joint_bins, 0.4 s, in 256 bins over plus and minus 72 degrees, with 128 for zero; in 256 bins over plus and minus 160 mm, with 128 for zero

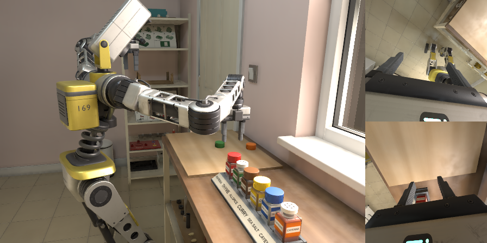R joints 63 74 -52 109 -93 103 142, 391 -372 126, 0 1 -100, 94 -35 -1, 56. L joints 159 60 -114 114 -44 110 -125, 280 259 360, 0 0 -100, 0 -100 0, 110. Torso joints 409. Base. Camera -340 -1083 452, 56 79 -25, 82 -58 0

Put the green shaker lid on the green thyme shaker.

137 101 118 119 119 131 114 129 128 128 128 128 128 128 128 255 128 128 128 128
